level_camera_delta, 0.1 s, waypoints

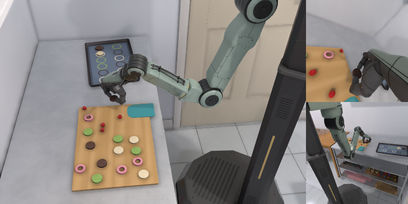R -165 948 1080, -2 100 1, -75 -2 67, 17, tips 23 30 128, 23 80 130, 8 53 85, -14 49 76. Base. Camera 1796, 0 67 75, 100 0 0

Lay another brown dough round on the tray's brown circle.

R498500551501500500499t500500499i500499500m500500500r500500500 B500500499
